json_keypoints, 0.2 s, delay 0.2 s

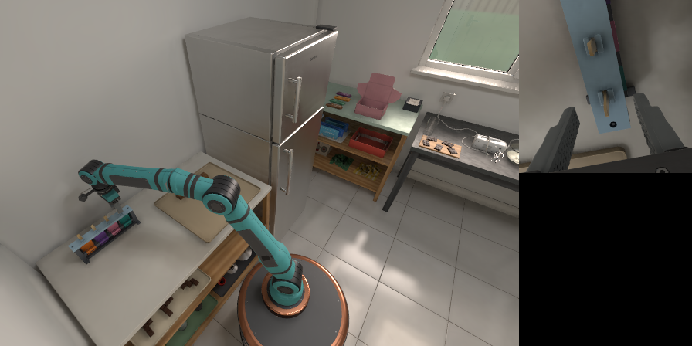R 704 535 943, 0 0 -100, 95 30 0, 55. Base. Camera -299 444 1835, 59 -45 -67, -60 -80 0
{"arm": {"points": [703.3, 534.8, 1062.5, 667.9, 523.2, 942.4, 739.8, 546.1, 942.7]}, "base": [0.0, 0.0, 0.000]}

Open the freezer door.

{"arm": {"points": [669.3, 467.1, 1116.4, 644.1, 449.3, 994.4, 712.1, 482.4, 999.0]}, "base": [-0.1, -0.2, 0.000]}
